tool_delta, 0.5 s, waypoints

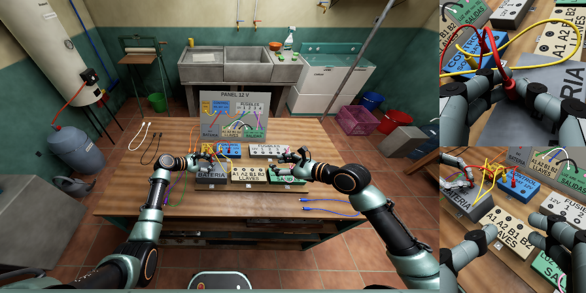R 222 505 370, -53 57 63, 76 0 64, 32, tips 0 -25 145, 12 24 146, -12 24 147. L -40 633 468, 76 50 42, 34 24 -91, 4, tips 0 10 144, 12 -9 146, -12 -12 147. Base. Head 0 48. Camera 747, 0 74 67, 100 0 0

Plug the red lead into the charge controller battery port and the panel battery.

R500501501500500500500i500500500m500500500 L487505506499499499496t500484492i500513494m500516493 B500500500
